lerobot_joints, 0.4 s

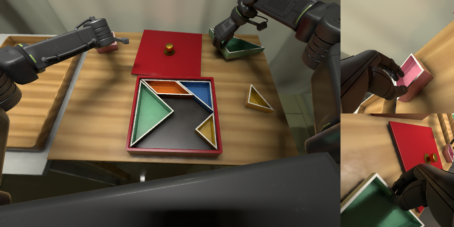R joints 87 38 -101 47 122 -69 -102, 640 -310 932, 25 -21 -94, -14 96 -25, 1, tips 13 33 103, 19 46 104, 5 46 105, -8 33 49, -18 34 44. L joints 81 25 -96 71 25 -62 73, 721 166 949, 30 25 -92, -94 -8 -33, 16, tips 13 -25 104, 20 -53 106, 6 -54 105, -8 -34 56, -18 -33 50. Torso joints 739. Base. Head -9 62. Camera 120 -11 1390, 46 -7 -88, -16 -99 0
{"right_j1.pos": 87.2, "right_j2.pos": 38.1, "right_j3.pos": -101.3, "right_j4.pos": 47.3, "right_j5.pos": 121.6, "right_j6.pos": -69.3, "right_j7.pos": -102.1, "right_grip.pos": 1, "right_thumb_x.pos": 13.1, "right_thumb_y.pos": 32.7, "right_thumb_z.pos": 103.5, "right_index_x.pos": 19.0, "right_index_y.pos": 46.4, "right_index_z.pos": 103.9, "right_middle_x.pos": 4.7, "right_middle_y.pos": 46.1, "right_middle_z.pos": 104.8, "right_ring_x.pos": -8.2, "right_ring_y.pos": 33.1, "right_ring_z.pos": 49.0, "right_little_x.pos": -18.1, "right_little_y.pos": 34.3, "right_little_z.pos": 43.8, "left_j1.pos": 80.6, "left_j2.pos": 25.5, "left_j3.pos": -96.0, "left_j4.pos": 71.5, "left_j5.pos": 25.1, "left_j6.pos": -61.5, "left_j7.pos": 72.7, "left_grip.pos": 20, "left_thumb_x.pos": 12.6, "left_thumb_y.pos": -25.0, "left_thumb_z.pos": 104.5, "left_index_x.pos": 20.5, "left_index_y.pos": -53.4, "left_index_z.pos": 105.7, "left_middle_x.pos": 5.7, "left_middle_y.pos": -53.8, "left_middle_z.pos": 105.2, "left_ring_x.pos": -8.3, "left_ring_y.pos": -33.7, "left_ring_z.pos": 55.5, "left_little_x.pos": -17.7, "left_little_y.pos": -33.1, "left_little_z.pos": 49.7, "t1.pos": 739.0, "forward.pos": 0.0, "left.pos": 0.0, "turn_left.pos": 0.0, "pan.pos": -9.0, "tilt.pos": 61.9}

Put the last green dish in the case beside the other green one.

{"right_j1.pos": 100.9, "right_j2.pos": 47.6, "right_j3.pos": -108.8, "right_j4.pos": 72.7, "right_j5.pos": 115.5, "right_j6.pos": -62.6, "right_j7.pos": -70.6, "right_grip.pos": 0, "right_thumb_x.pos": 13.6, "right_thumb_y.pos": 47.3, "right_thumb_z.pos": 97.6, "right_index_x.pos": 18.5, "right_index_y.pos": 42.0, "right_index_z.pos": 101.8, "right_middle_x.pos": 4.9, "right_middle_y.pos": 38.7, "right_middle_z.pos": 100.8, "right_ring_x.pos": -8.2, "right_ring_y.pos": 34.1, "right_ring_z.pos": 48.3, "right_little_x.pos": -17.8, "right_little_y.pos": 34.4, "right_little_z.pos": 43.6, "left_j1.pos": 80.6, "left_j2.pos": 25.5, "left_j3.pos": -95.9, "left_j4.pos": 71.6, "left_j5.pos": 25.2, "left_j6.pos": -61.6, "left_j7.pos": 72.6, "left_grip.pos": 20, "left_thumb_x.pos": 12.6, "left_thumb_y.pos": -24.3, "left_thumb_z.pos": 104.5, "left_index_x.pos": 20.4, "left_index_y.pos": -53.4, "left_index_z.pos": 105.7, "left_middle_x.pos": 5.7, "left_middle_y.pos": -54.0, "left_middle_z.pos": 105.2, "left_ring_x.pos": -8.3, "left_ring_y.pos": -33.7, "left_ring_z.pos": 55.5, "left_little_x.pos": -17.9, "left_little_y.pos": -33.1, "left_little_z.pos": 49.6, "t1.pos": 738.5, "forward.pos": 0.0, "left.pos": -0.1, "turn_left.pos": 0.0, "pan.pos": -9.1, "tilt.pos": 61.9}
